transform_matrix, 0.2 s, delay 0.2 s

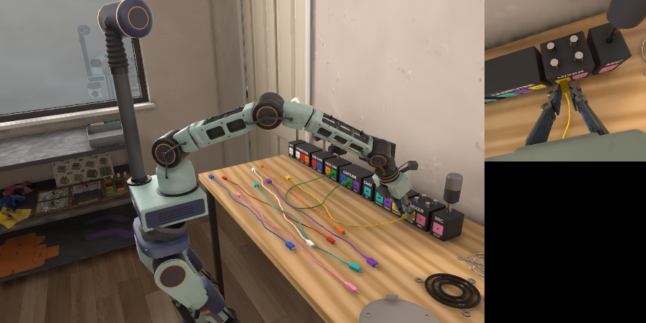R 699 -398 53, 51 -1 -86, -1 -100 0, 20. Base. Camera -215 -1141 685, 37 85 -36, 90 -42 -6
matrix: 0.862 -0.012 0.506 0.699 -0.011 -1.000 -0.006 -0.398 0.506 -0.001 -0.862 0.053; gripper: 0.020
base: 0.000 0.000 0.000

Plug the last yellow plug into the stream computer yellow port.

matrix: 0.862 -0.012 0.506 0.696 -0.011 -1.000 -0.005 -0.396 0.506 -0.001 -0.862 0.055; gripper: 0.029
